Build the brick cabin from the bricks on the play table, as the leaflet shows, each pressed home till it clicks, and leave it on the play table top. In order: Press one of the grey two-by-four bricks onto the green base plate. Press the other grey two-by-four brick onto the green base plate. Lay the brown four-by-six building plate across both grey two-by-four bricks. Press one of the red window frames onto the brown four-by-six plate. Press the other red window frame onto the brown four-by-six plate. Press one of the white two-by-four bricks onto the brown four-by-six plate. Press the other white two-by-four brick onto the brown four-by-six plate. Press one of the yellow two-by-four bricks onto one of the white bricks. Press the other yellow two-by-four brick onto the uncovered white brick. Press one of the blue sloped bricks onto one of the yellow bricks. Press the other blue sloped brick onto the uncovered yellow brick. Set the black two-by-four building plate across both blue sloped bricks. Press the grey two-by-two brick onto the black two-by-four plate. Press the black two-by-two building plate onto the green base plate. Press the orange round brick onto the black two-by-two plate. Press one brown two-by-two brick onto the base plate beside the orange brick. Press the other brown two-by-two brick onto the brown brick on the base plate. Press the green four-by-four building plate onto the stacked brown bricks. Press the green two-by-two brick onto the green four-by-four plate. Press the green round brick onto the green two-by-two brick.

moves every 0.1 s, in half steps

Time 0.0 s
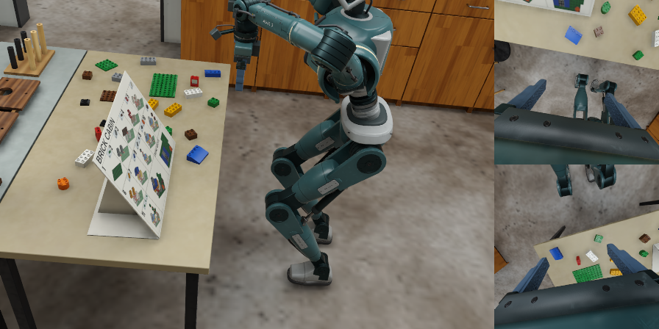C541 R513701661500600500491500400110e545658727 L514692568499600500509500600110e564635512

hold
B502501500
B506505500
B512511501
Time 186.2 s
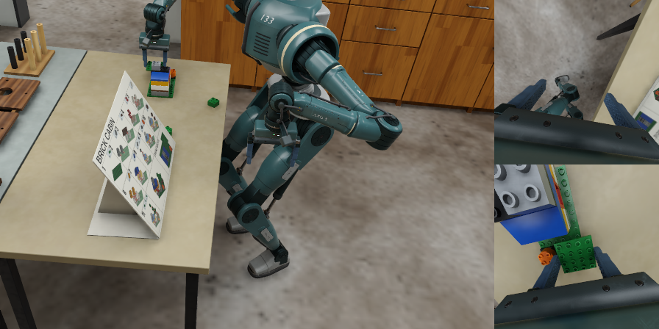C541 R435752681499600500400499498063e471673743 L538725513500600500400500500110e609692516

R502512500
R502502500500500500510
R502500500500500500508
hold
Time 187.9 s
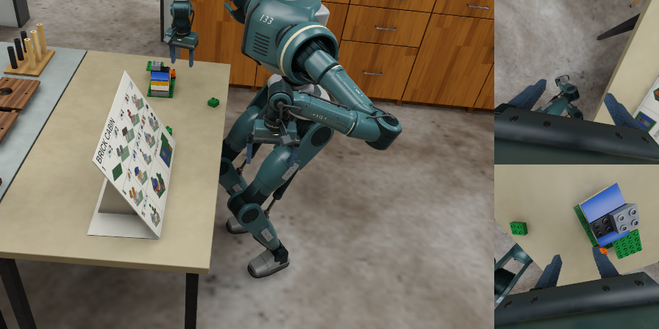C541 R465736660503599511404500528055e459667730 L538725513500600500400500500110e609692516

R604504433509530495500e428482379
R602506433509530495497e435492368
R600518433509528493500e446508358
R592534438507526493500e464524358
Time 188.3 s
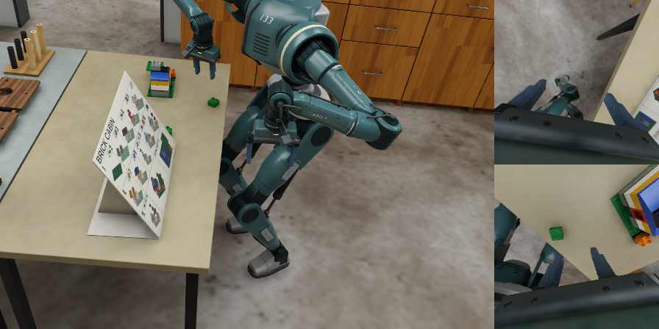C541 R487739646509598517412499547052e444665701 L538725513500600500400500500110e609692516

R570558452505522495500
R546572467503516495500
R522564485499510496500
R505544495500504498497
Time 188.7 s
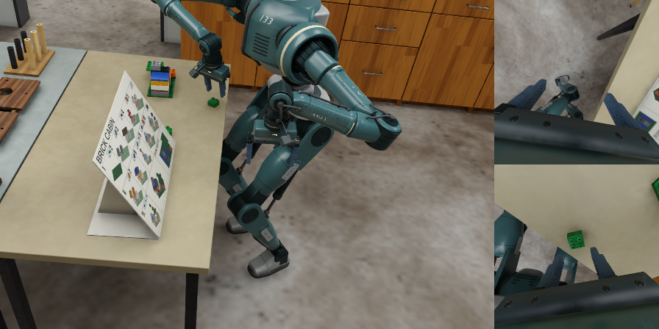C541 R496752640513597519417500556052e441675684 L538725513500600500400500500110e609692516

R500522498500500500497
R500506498498500500497
hold
hold
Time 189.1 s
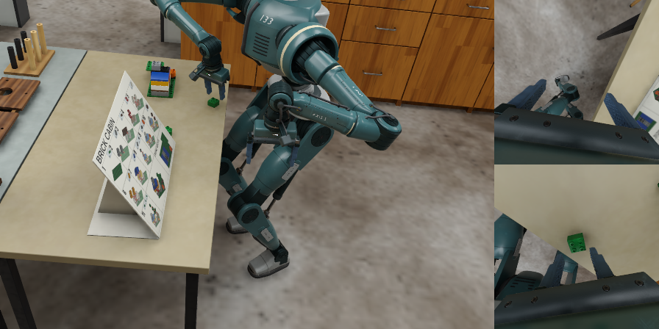C541 R495754640512598518417500556049e442677684 L538725513500600500400500500110e609692516

hold
R496506499
R492512497500500500494
R491520495
R493526495
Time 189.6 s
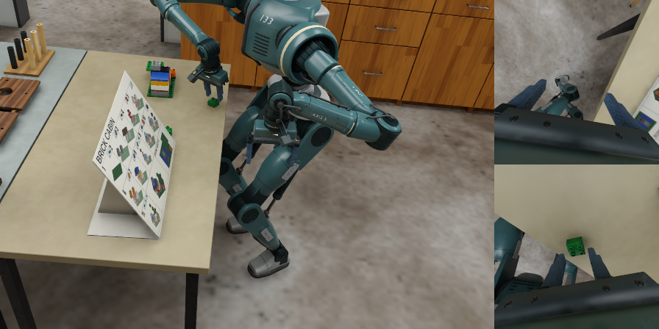C541 R494756639513597518417500556043e442679684 L538725513500600500400500500110e609692516

R498522498
R500516500500500500496
R500512500
R500506498500500500485
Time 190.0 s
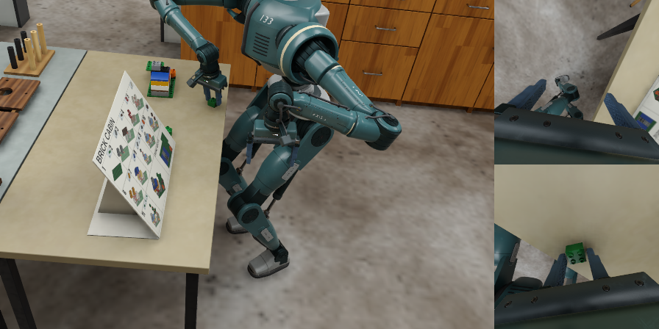C541 R494760639513597519417500556039e442681683 L538725513500600500400500500110e609692516

R500502500
R500502500
hold
hold
R500488500500500500490
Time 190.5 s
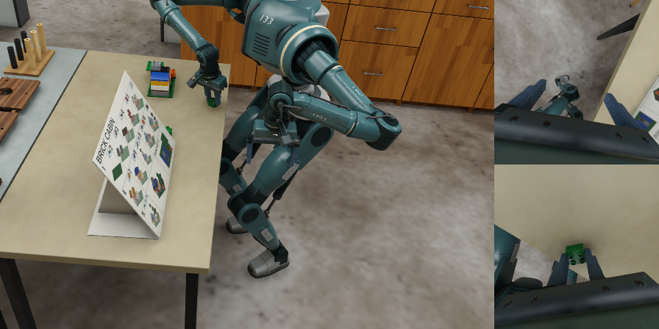C541 R494761639513597519417500556031e442681683 L538725513500600500400500500110e609692516

R498468502500498500500
R487440510500494500500
R473422520500490500500e502436540 Le498500500
R449426538500484500500
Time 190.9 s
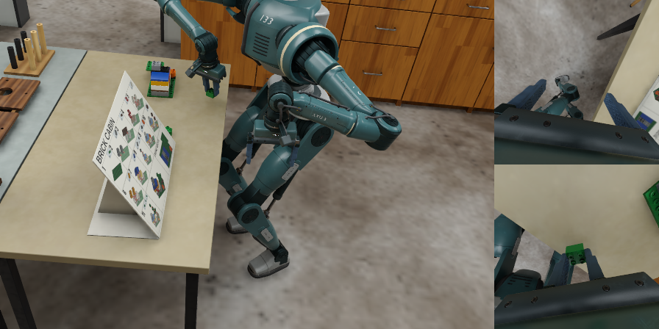C541 R491749641512598519415500553030e442672688 L538725513500600500400500500110e609692516

R425440553502478500500
R408456563500474500500
R403468568500472502500
R403474570502470502500
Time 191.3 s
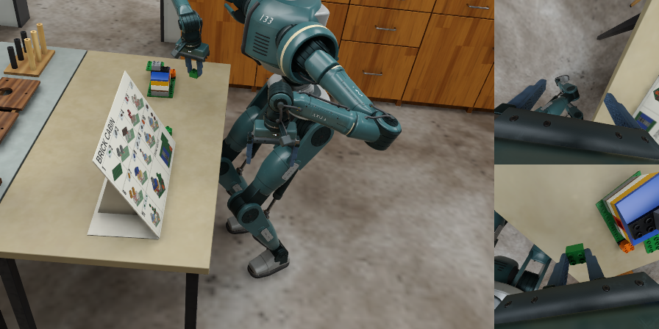C541 R473738654509598520407501536030e449665713 L538725513500600500400500500110e609692516

R401474569502468502500
R401474569500470502500
R399476571500472502500e550500568
R401488569502474502500e539502549
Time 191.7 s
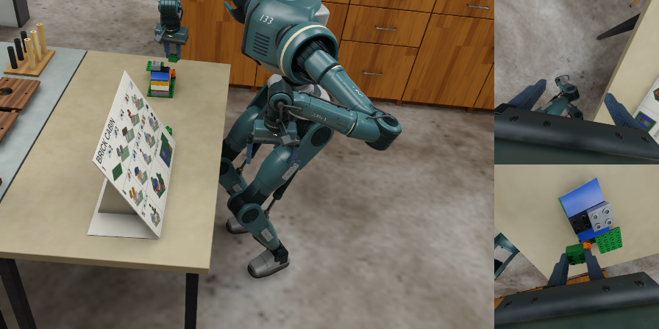C541 R451732670504598521401501515030e460665731 L538725513500600500400500500110e609693516

R406502564502476502500e529508534
R428532549502480502500
R454556533500486502500
R478556515500490502500
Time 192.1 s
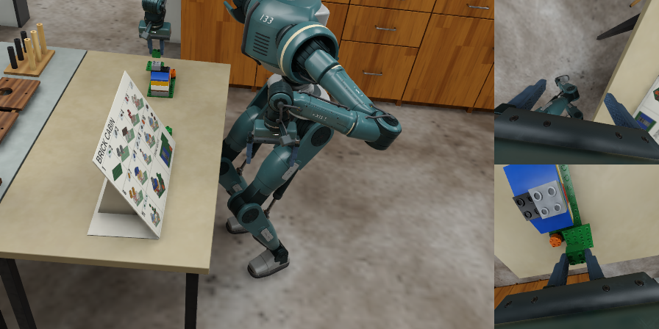C541 R436738681501597522400501500030e464667736 L538725513500600500400500500110e609692516

R493542505
R500522500
hold
R500500498
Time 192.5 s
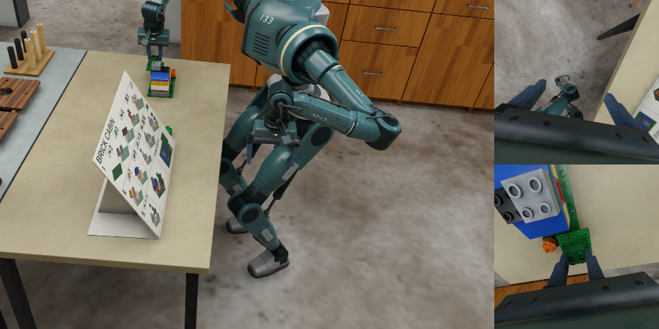C541 R435743682500597522400500498030e463669736 L538725513500600500400500500110e609692516

hold
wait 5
R500506500502500500500
R500514498504498499500
R500516498
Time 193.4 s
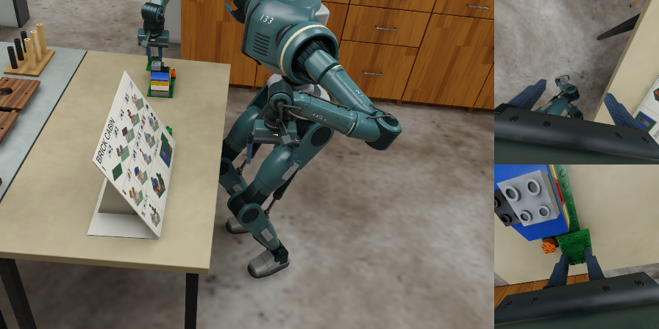C541 R435745681500597524400500498030e462669734 L538725513500600500400500500110e609692516

R500514500
R500514502
R500518502500500498500
R500524502
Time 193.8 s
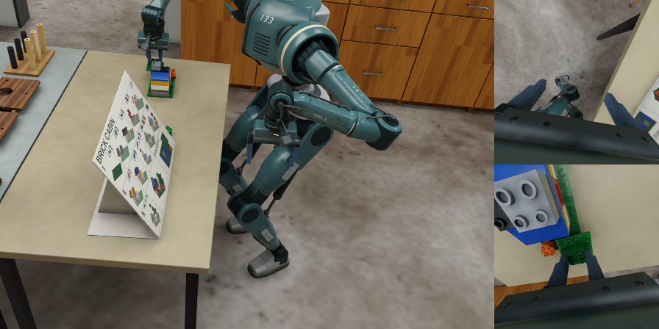C541 R435747681500597524400501498030e461670734 L538725513500600500400500500110e609692516

R500526502
hold
hold
hold
R500514502
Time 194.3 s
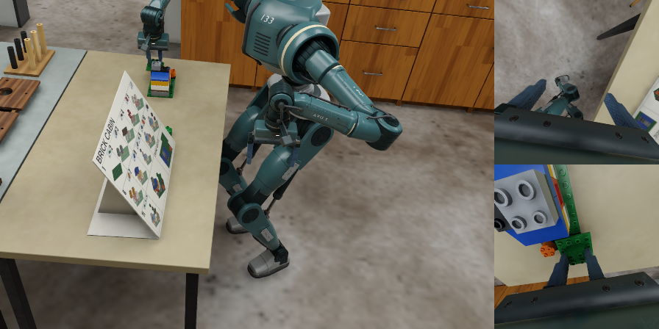C541 R435747681501597524400501498030e461670734 L538725513500600500400500500110e609692516

R500502500500500500510
R500500500500500500508
hold
hold
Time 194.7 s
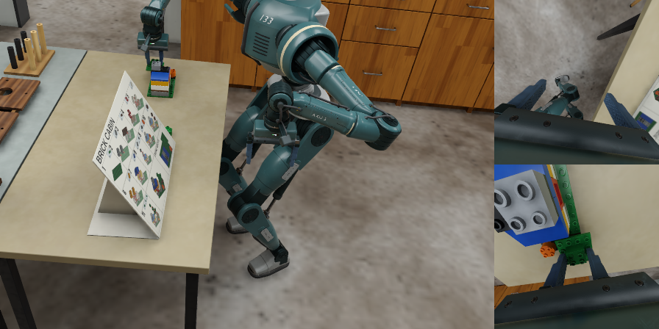C541 R435748681501597524400501498038e461670734 L538725513500600500400500500110e609692516

hold
R500500500
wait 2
R500486500
R500468498498498500500
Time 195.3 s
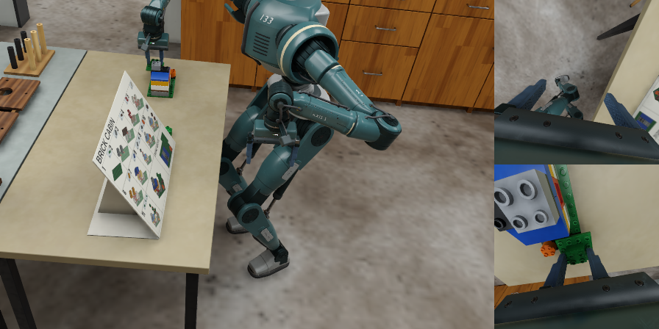C541 R435746681501597524400501498038e462670734 L538725513500600500400500500110e609692516

R503442490496496501500
R507424477494494501503e507476505
R513426450492492499500e490470485
R520446425490492497500e473472463
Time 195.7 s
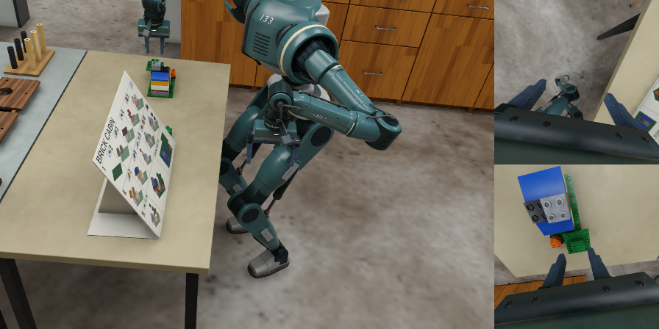C541 R437732675499598519400501493041e462665734 L538725513500600500400500500110e609692516

R524476402488490498500e460476449
R527500389486488498500
R530512385484486498500
R530514385481486497503
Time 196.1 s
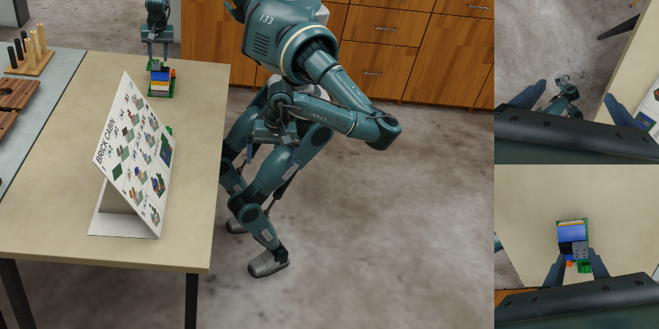C541 R442730652499600509401500484041e453662720 L538725513500600500400500500110e609692516

R530516383481486497500
R530516383481486497500e466502414
R530516383481486495500e471504411
R530514383483486494503
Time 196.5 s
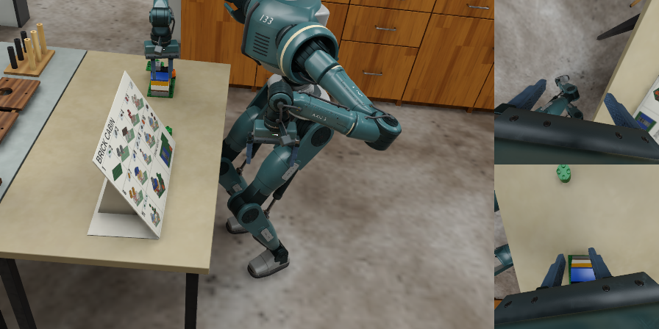C541 R449733626502600496404501474044e445662702 L538725513500600500400500500110e609692516

R530514385483486496500
R530518387483486496500
R529530389485488494500
R526546399487490496500
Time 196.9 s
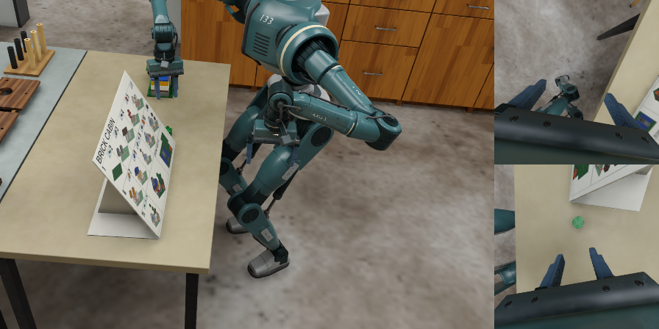C541 R455737601506599486407501464047e442668682 L538725513500600500400500500110e609692516

R518564427488492498500
R510576456490494497503e503544463
R503564481
R499542494498498500500
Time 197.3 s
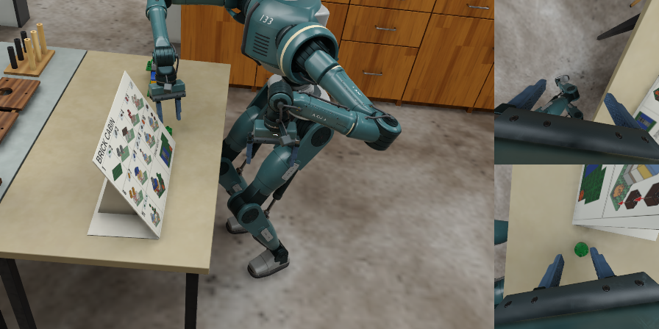C541 R458751590509598480409500459050e442676672 L538725513500600500400500500110e609693516

R500520500
hold
hold
R498500500
hold
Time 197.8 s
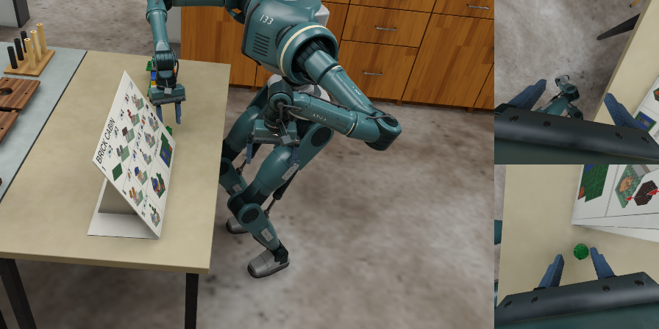C541 R458754590509598480409500459050e442678672 L538725513500600500400500500110e609693516

hold
hold
R500484500498500498500
R498466498495500497500
R492458499492500497500
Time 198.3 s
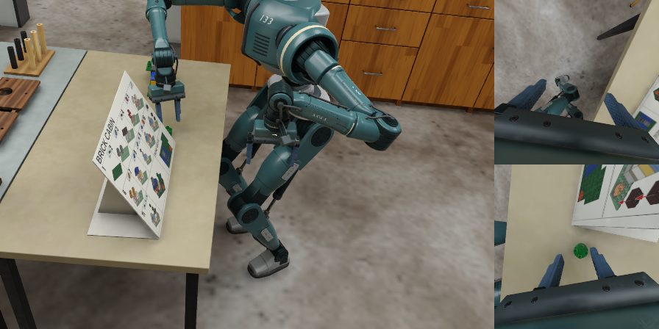C541 R458750590510597478409500459050e442676673 L538725513500600500400500500110e609693516

R488466500491500495500
R490496497491500495500
R493528497492500497500
R498542498494500499500
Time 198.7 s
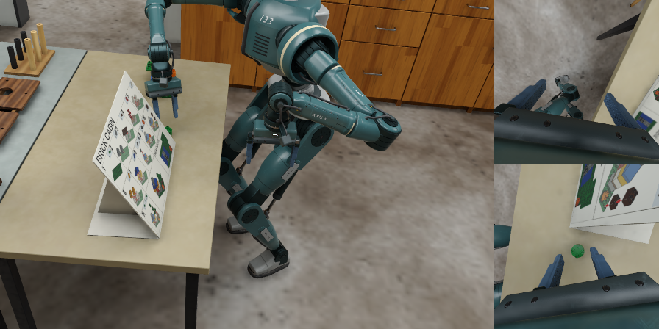C541 R456749589513595472409500459050e442678677 L538725513500600500400500500110e609693516

R500540500
R500524500
R500508500
hold
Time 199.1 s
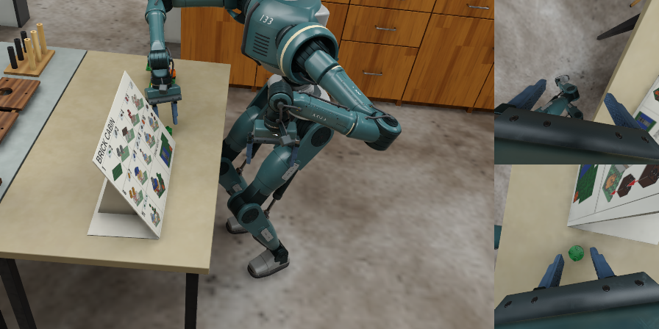C541 R456754589513595470409500459050e442681677 L538725513500600500400500500110e609693516

R502500500500500498500
R500500500
hold
hold
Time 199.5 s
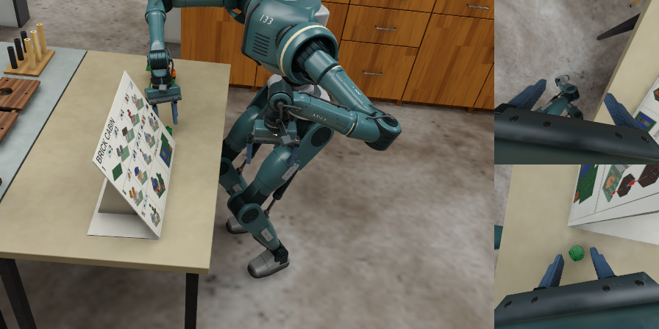C541 R456754589514594470409500459050e442681677 L538725513500600500400500500110e609693516

hold
R500510500500500500495
R502522500500500500490
R502528500
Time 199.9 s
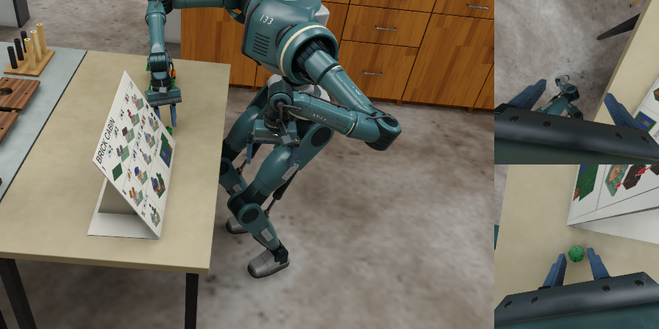C541 R456758589514595470409500459040e442683677 L538725513500600500400500500110e609693516

R500524500
R500516500
R500508500500498500483
hold
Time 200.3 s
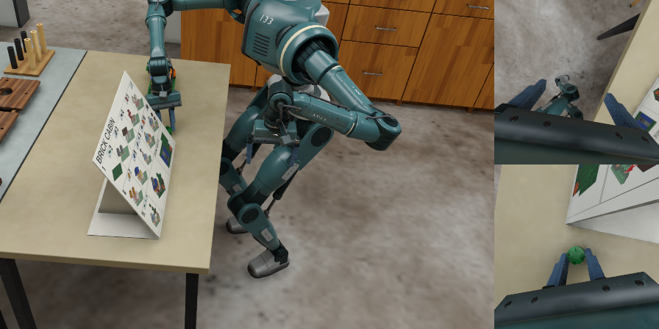C541 R456761589514594470409500458031e442685677 L538725513500600500400500500110e609693516

R500502500
hold
hold
R500488500
R500468502500500502490
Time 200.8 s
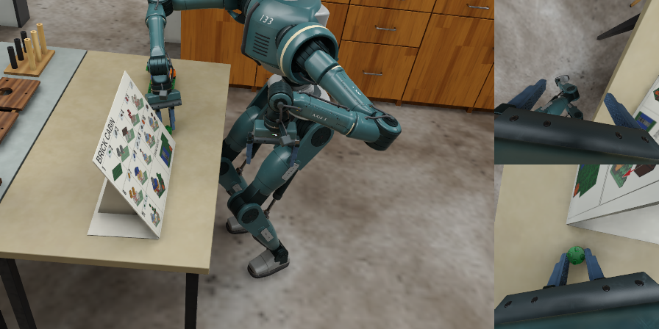C541 R456759589514595470409500458030e442684677 L538725513500600500400500500110e609693516

R499436506500496502500
R496412517500490500500
R490406542500484500500e497446547
R483412567500480500500
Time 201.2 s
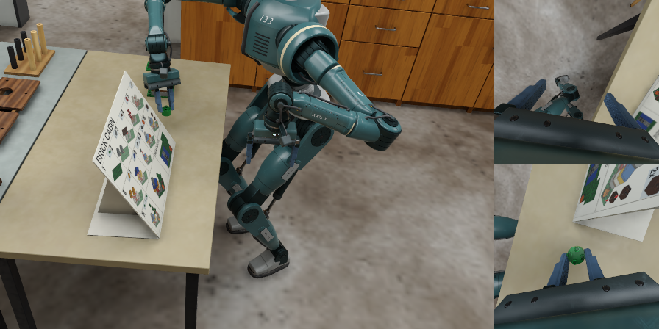C541 R455740596516595471413499450030e441675683 L538725513500600500400500500110e609692516

R479436592502478500500
R475464609502476498500
R472478615500472498500
R472482617500472500500
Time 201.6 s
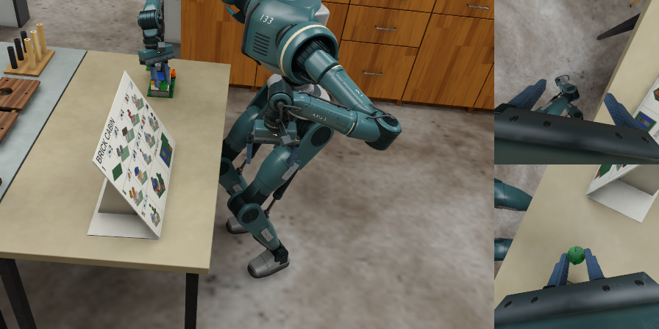C541 R449732619521594475424500435030e445671704 L538725513500600500400500500110e609692516

R472484619502472500500
R470484619502470500500e543496589
R470486619502470500500e546494580
R471486621502472500500e549498574
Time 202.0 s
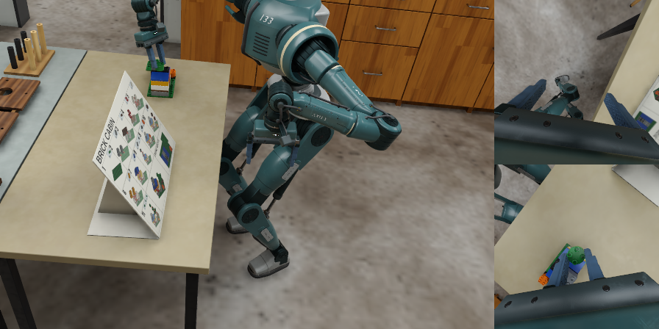C541 R443728645527594480440500420030e454671724 L538725513500600500400500500110e609692516

R470486619502472500500e550502568
R468486620502474502500e548500556
R470496615502476500500
R471512611502478500500
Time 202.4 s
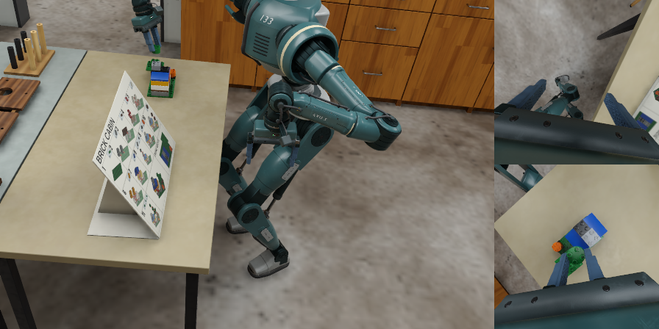C541 R437726671530594485456500410030e465671737 L538725513500600500400500500110e609693516

R480540584502484500500
R486562557502488500500
R492560527502492500500
R497542508
